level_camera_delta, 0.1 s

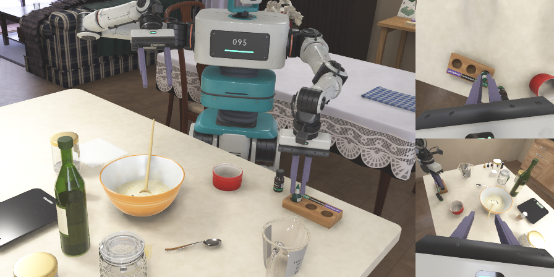R -129 476 1346, 16 71 -69, -97 0 -23, 60. L 271 690 1132, 0 100 2, -98 0 18, 15. Base. Camera 749, 2 44 90, 100 -4 0

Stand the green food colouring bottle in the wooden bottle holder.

L500505500500500500494 B500500500
